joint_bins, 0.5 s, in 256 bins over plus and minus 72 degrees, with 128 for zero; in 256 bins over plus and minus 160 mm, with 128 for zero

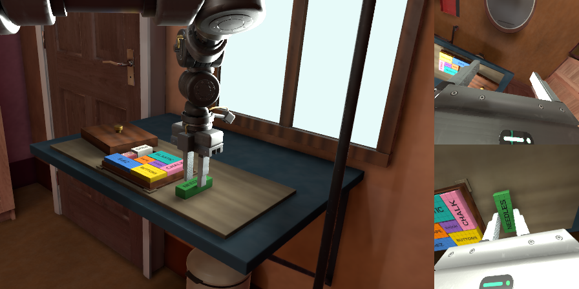R joints 98 54 -122 100 -64 1 -31, 486 -423 43, 0 0 -100, -23 -97 0, 29. L joints 129 7 -84 128 -71 36 -141, 315 34 338, 0 0 -100, 0 100 0, 110. Torso joints 684. Camera -203 -779 407, 86 38 -34, 42 -90 5

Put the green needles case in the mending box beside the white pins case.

134 122 134 132 119 133 140 60 128 128 128 128 128 128 128 255 128
